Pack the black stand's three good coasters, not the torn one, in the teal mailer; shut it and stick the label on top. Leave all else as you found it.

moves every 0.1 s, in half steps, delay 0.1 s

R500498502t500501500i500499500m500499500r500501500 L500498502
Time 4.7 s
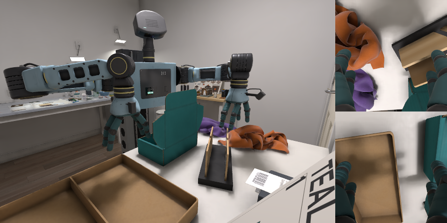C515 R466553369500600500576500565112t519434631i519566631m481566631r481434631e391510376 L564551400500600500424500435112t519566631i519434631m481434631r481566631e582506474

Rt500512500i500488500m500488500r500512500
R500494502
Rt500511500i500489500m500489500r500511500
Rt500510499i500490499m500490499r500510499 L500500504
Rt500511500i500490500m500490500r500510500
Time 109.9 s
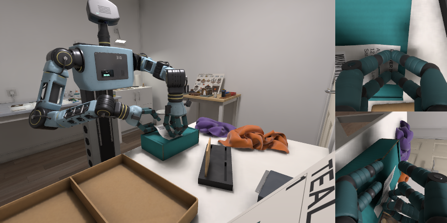C515 R482557423581543541538410520021t519481631i519518631m481519631r481477632e366551418 L506564404500600500567500426000t518506629i519494629m481494629r481506629e492503479

R429468496t500497500i500504500m500504500r500499500 Lt500501501i500501500m500501500r500499500
R436470487
R454478487 Lt500502501i500499500m500499500r500500501
Lr500501501
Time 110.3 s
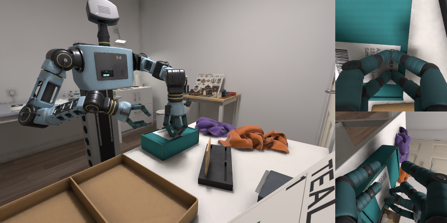C515 R471553424581543540538410520029t519477631i519523631m481522631r481477631e355548419 L506564404500600500567499426000t518506629i519494629m481494629r481507629e491503479

Li500498501m500498501r500502501
Lt500503501
Lt500502501i500500501r500501501
Lm500500501
Lt500501501i500501500m500501500r500499500
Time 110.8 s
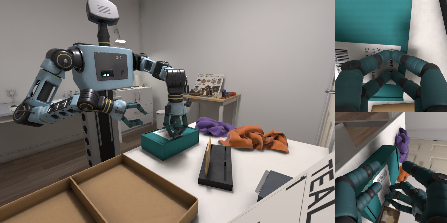C515 R468551423581543541538410520030t519477631i519523631m481523631r481476631e352547418 L506564404500600500567500426000t518507629i519493629m481494629r481507629e491503479

hold
hold
R502500500 Lt500502501i500500501m500499500r500500501
Li500499500r500501501
Lm500499501
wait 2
R498494496t500497500i500502500m500502500r500498500 L500502504
R491486489t500495500i500505500m500505500r500495500 L499492508t500505501i500497501m500497501r500504501
R482472480t500493500i500507500m500507500r500493500e491492495 L484484522t500507502i500494502m500493502r500507502
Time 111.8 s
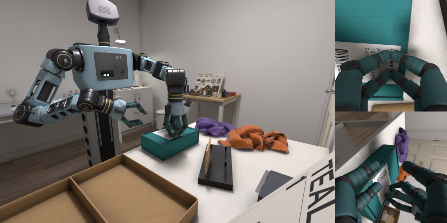C515 R468551422581543541538410520032t519476631i519524631m481524631r481476631e352547418 L506564404500600500567500426000t518507629i519492630m481493630r481507629e491503479

R473462475t500496500i500505500m500505500r500496500 L468480540t500507501i500494501m500493501
R469454473t500492500i500509500m500509500r500492500 L459492551t500504501i500495501r500505501
R467452471t500495500i500505500m500505500r500495500 L461508549e541520544
R466454467t500489500i500511500m500511500r500489500 L474520535
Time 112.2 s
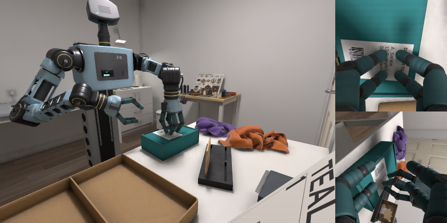C515 R464545418581543541538410520047t519468632i519531631m481531632r481469631e350545416 L501562409501600499567499426011t518514631i519486631m481486631r481513631e498506485

R468456467t500496500i500505500m500505500r500495500 L486522518
R473462473t500492500i500509500m500509500r500491500 L495516509
R478470480
R487482487 L499504506
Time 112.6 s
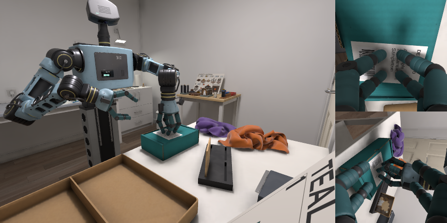C515 R459538413581543541538410520063t519460632i519539632m481539632r481461631e347542414 L499564412501600499567499426013t518515631i519486631m481486631r481515631e501507489

L497496506
L486486520
L475482531
L472492535
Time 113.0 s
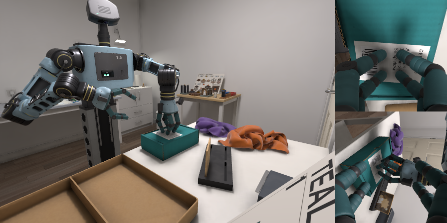C515 R458537411581543541538410520069t519457632i519543632m481543632r481457631e347542413 L498563413500600500567500426013t518515631i519486631m481486631r481515631e502507489

L475510531
L484520522
L491522511
hold
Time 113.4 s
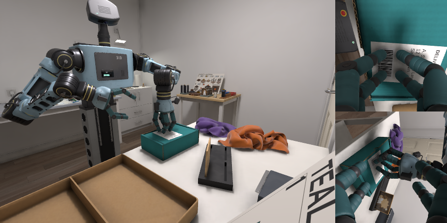C515 R458536411581543541538410520069t519457632i519543632m481543632r481457631e346542413 L494564417500600500567500426012t518514631i519486631m481486631r481514631e504509493

hold
hold
L498512504
Lr500500501
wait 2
L498500504
L499484506t501503501i500497500m500497500r500503501
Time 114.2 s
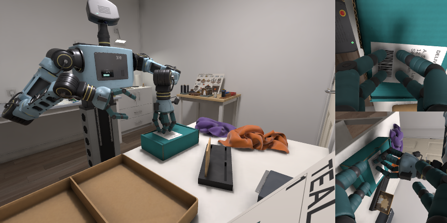C515 R458537411581543541538410520069t519457632i519543632m481543632r481457631e347542413 L494564417501600499567499426013t518515631i519486631m481486631r481514631e505510494

L505458511500500504500r500503501
L516430520496500504500t500506500i500494500m500494500r500506500
L532412537493500509500t500507500i500492500m500492500r500508500
L546408551491500511500t499504499i500495500m500495500r500505499
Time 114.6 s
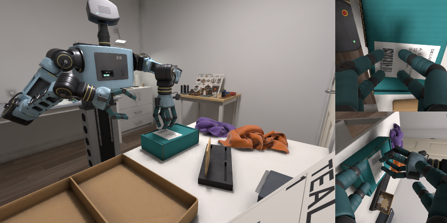C515 R458537411581543541538410520069t519457632i519543632m481543632r481457631e347542413 L496557419499600498567499426021t519519631i519482631m481482631r481519632e506508495

L557408560489500513500t500510500i500489500m500489500r500510500
L561410564488500515500t500505500i500495500m500495500r500505500
L552424555489500513500t500510500i500490500m500490500r500510500
L539442544493500511500
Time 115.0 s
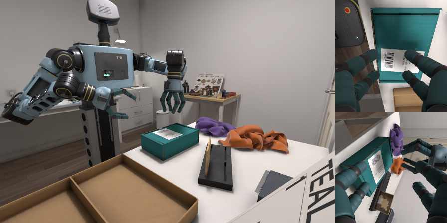C515 R458537411581543541538410520069t519457632i519543632m481543632r481457631e346542413 L504543428492599492567499426038t519527631i519473631m481473631r481527631e514504506

L523464528
hold
hold
hold
